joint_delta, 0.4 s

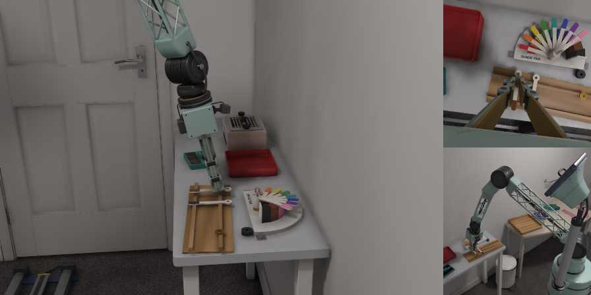R joints -25 53 104 -24 12 47, 797 322 53, 21 0 -98, 1 -100 0, 10. Torso joints 220. Base. Camera 723 -995 649, 6 93 -35, 100 -8 -2

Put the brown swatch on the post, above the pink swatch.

R521484493672518168498 B500500500
